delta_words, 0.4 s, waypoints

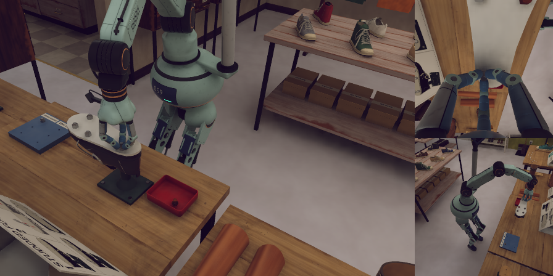R -199 583 706, 0 100 0, 86 -1 51, 8, tips 0 -12 147, 10 6 146, -11 7 146. Base. Camera 1561, 4 61 79, 100 -6 0

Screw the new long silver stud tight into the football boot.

R down 1 tipaway 1 cw 51 close 8t500511495i488493493m512492493 B500500500
